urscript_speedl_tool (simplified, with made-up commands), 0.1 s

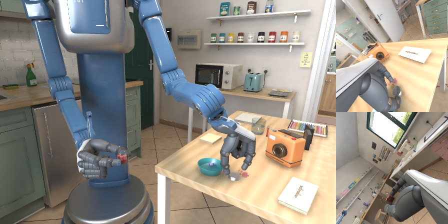R -145 327 596, 94 -4 -34, -34 0 -94, 17, tips 22 40 177, 22 93 178, 9 64 89, -14 61 79, -31 59 72. L 245 396 663, 0 100 0, -92 0 -40, 35, tips 22 -28 176, 22 -105 178, 9 -62 105, -14 -57 94, -31 -55 84. Camera 1239, 0 28 96, 100 -1 0

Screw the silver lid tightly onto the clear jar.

right: speedl(in_tool([0.000, 0.000, 0.000, 0.00, 0.00, 0.00]), a=5)
right: rq_move(253)
right: set_thumb([0.000, 0.000, 0.000])
right: set_index([0.000, 0.000, 0.000])
right: set_middle([0.000, 0.000, 0.000])
right: set_ring([0.000, 0.000, 0.000])
right: set_little([0.000, 0.000, 0.000])
left: speedl(in_tool([-0.010, 0.002, 0.022, 0.00, 0.00, 0.00]), a=5)
left: rq_move(194)
left: set_thumb([0.001, 0.013, 0.000])
left: set_index([0.000, 0.000, 0.000])
left: set_middle([0.000, 0.000, 0.000])
left: set_ring([0.000, 0.000, 0.000])
left: set_little([0.000, 0.000, 0.000])
